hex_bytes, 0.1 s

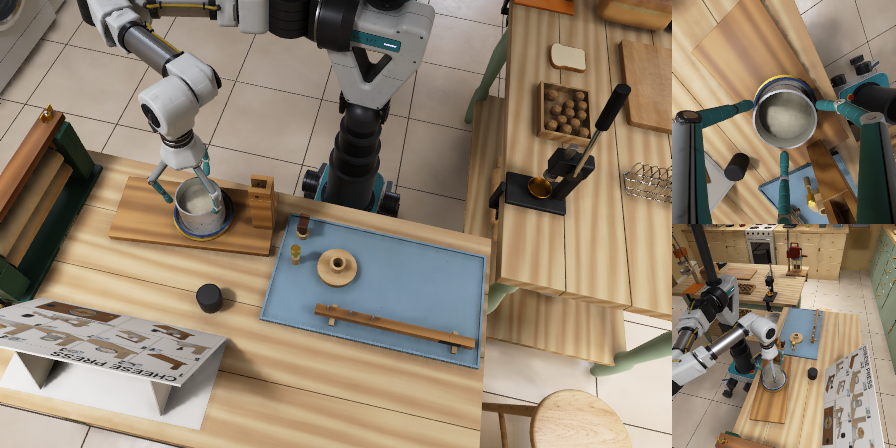R -238 958 582, 0 100 0, 95 0 31, 106, tips 0 -58 199, 51 31 200, -52 31 200. Base. Camera 1079, 7 88 47, 100 -8 0

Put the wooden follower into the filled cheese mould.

8027FF7E38008008006478008008008008008008097F4800800800800
